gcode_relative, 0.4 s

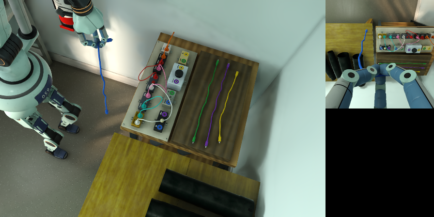R 438 2 1398, 14 1 -99, 49 87 8, 0, tips 0 -5 147, 5 3 147, -6 5 148. Base. Camera 775 -526 2196, -7 43 -90, 95 31 8

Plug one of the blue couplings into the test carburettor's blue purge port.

G91 G1 X0.0 Y0.0 Z0.0 A0.0 B0.0 C0.0 S29.8
M100 (base) 6.7 5.5 0.0
